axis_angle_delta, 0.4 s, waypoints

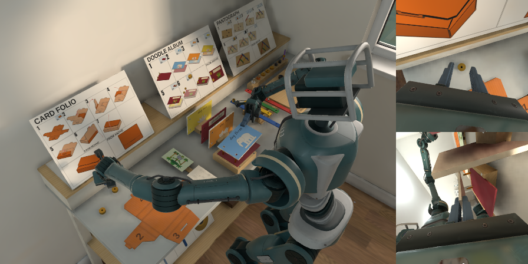R 398 -144 103, -27 95 -15, 0 -16 -99, 5. L 607 445 76, 40 -22 -89, -49 -87 -1, 38. Base. Camera -209 847 1156, 48 -54 -69, -74 -67 1

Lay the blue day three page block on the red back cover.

right position: -0.1 0.2 -0.9; rotation: 0.56 0.39 -0.73 0.7; gripper: 0.0
left position: 0.0 0.0 0.0
